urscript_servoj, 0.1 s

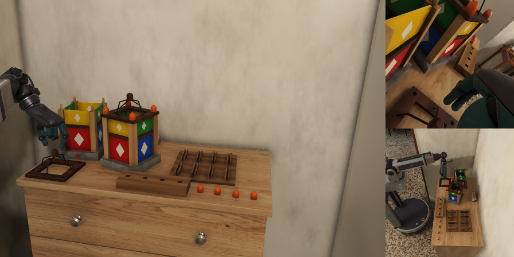R joints 0 96 70 -37 -104 98, 582 -106 1049, 0 0 -100, -24 -97 0, 46, tips 15 17 122, 24 78 123, 6 78 122, -9 31 78, -18 32 70. Torso joints 693. Base. Camera -540 -489 1492, 94 -6 -33, -5 -100 3
servoj([-0.0078, 1.6740, 0.070, -0.6398, -1.8094, 1.7115])
rq_move(129)
set_thumb([0.015, 0.017, 0.122])
set_index([0.024, 0.078, 0.123])
set_middle([0.006, 0.078, 0.122])
set_ring([-0.009, 0.031, 0.078])
set_little([-0.018, 0.032, 0.070])
set_torso([0.693])
set_base([0.000, 0.000, 0.0000])

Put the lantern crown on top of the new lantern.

servoj([-0.0074, 1.6670, 0.069, -0.6388, -1.8035, 1.7155])
rq_move(133)
set_thumb([0.015, 0.019, 0.122])
set_index([0.024, 0.077, 0.123])
set_middle([0.006, 0.077, 0.122])
set_ring([-0.008, 0.032, 0.077])
